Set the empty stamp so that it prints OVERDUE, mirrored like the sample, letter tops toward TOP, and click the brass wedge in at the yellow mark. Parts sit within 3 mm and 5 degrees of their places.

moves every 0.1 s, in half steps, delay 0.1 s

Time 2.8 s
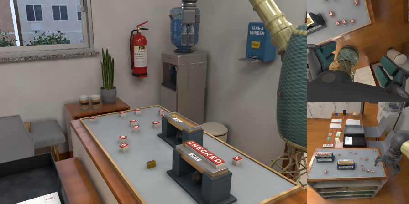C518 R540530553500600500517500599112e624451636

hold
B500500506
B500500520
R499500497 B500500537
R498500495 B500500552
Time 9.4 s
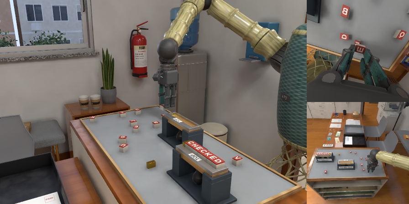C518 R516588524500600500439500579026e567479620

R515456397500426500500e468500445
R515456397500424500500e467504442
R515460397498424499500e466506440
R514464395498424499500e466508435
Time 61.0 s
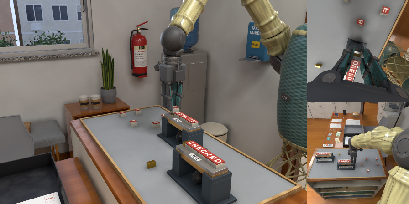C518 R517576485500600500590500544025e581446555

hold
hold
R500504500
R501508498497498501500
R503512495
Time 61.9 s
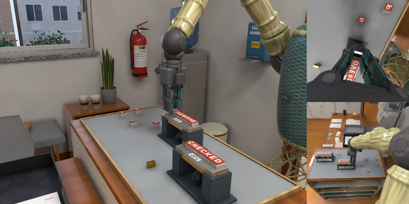C518 R518579483500600500589500545025e580447553

R501504498
R501502498e495502504
hold
hold
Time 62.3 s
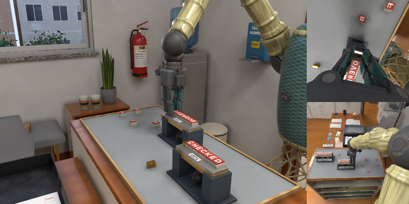C518 R518580483500600500589500545025e579447553

hold
R501500498500500500512
hold
R500500500
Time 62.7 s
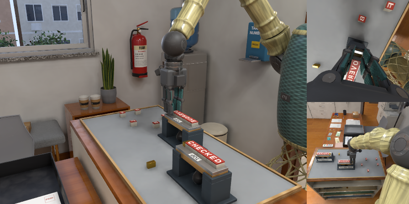C518 R518580483500600499589500545029e579448554

hold
R499490497
R498472495
R488464471
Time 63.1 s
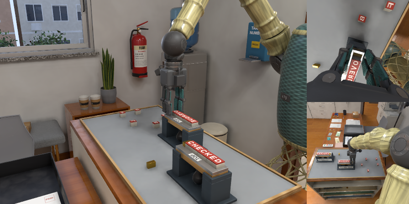C518 R518579482500600499589500545037e580447554

R471472438502498501500e487514464
R458494411502498501509
R453514404500498500500
R458528408
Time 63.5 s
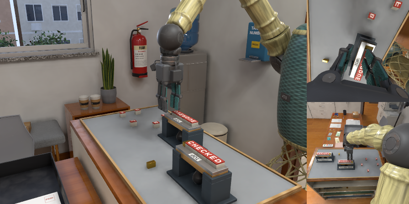C518 R512574471500600500589500546037e577450546

R458536411499498502500e457558430
R458542411
R458544411497498501500
R461542414
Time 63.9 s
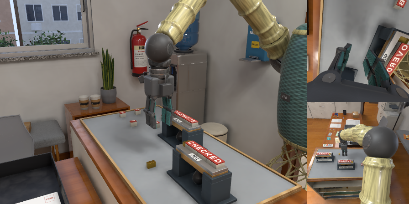C518 R502582449500600500588500547046e567466526

R464542423499498502500
R472538441e477558454
R484530465499498502500e482540475
R493520487e490518488
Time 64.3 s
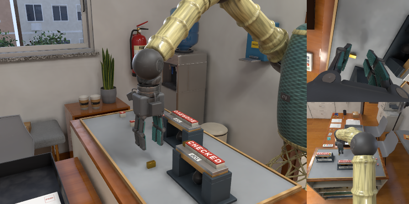C518 R495590434500600500588500548046e562476517

R497512496
hold
R500504500
R501502503
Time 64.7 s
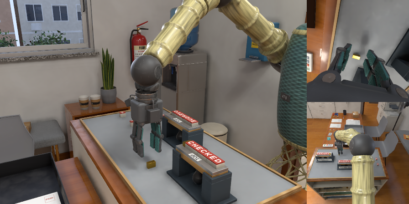C518 R494593432500600500588501548046e561479515

hold
R500500500
hold
hold
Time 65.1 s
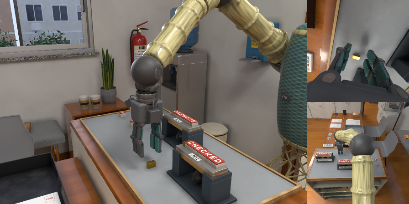C518 R494593433499600499588501548046e561479515

R502512501501500498491
R503524499501502498500
R501532498
R500528500
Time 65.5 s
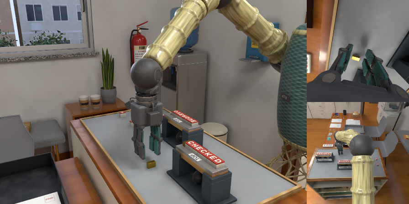C518 R494597433500600500588500548037e560481514

R501518503
R499508502
R500504500
hold
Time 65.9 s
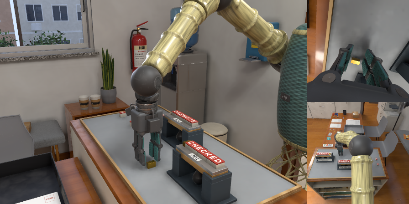C518 R494600433500600500588500548037e559482513

R502500501500500500463
R500498500
hold
hold
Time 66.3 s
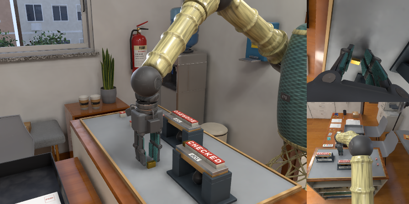C518 R494600433500600500588500548025e559482513

hold
hold
R503480506
R507458517
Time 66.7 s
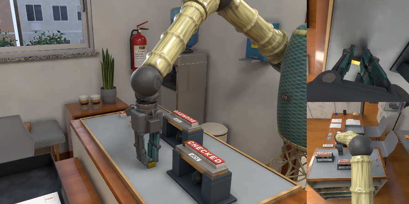C518 R495599433500600500588500548025e560481514

R516442547502500496500e515452546
R527440577504502493500e515442566
R533444594505502491500e519436577
R537448598505502491500e521440576
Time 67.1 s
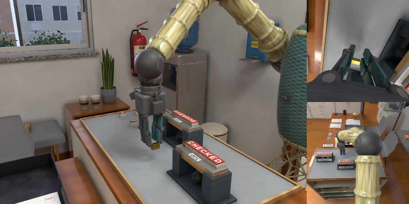C518 R500587448503600502588496547025e564469526

R538450596505502491500e524446576
R537452598505502491500e526448576
R536452600505502491500e527452577
R535454597505502491500e528458576
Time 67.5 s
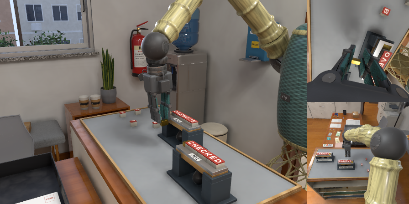C518 R508577469509600504589490545025e570457543

R534460592505502491500e528464571
R531470584505500491500e524470562
R521488558504500493500e513484540
R512504533e503496520
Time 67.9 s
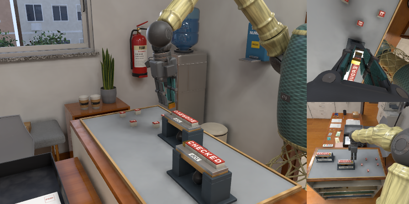C518 R514571486514599506588485545025e575450557

R504518513e495504502
R503522504503500499500e491508495
R503520499
R501516498
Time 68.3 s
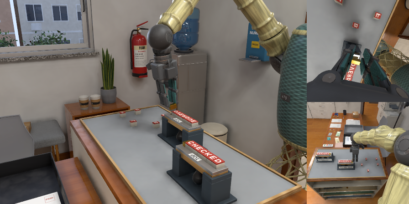C518 R515575488515599508588483544025e574452557

R500510500
R500506500
hold
hold
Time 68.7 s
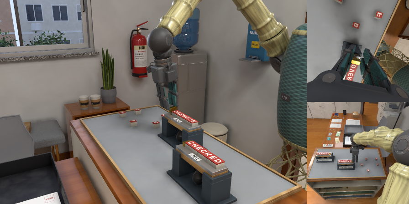C518 R515576488515599507588484544025e573452556

hold
R500500496
R502502492
R502502492
R503504495
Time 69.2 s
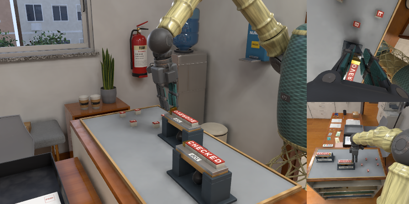C518 R515577487515599508588484544025e573452555

R502506496
R501506498
R498504499
R498502499
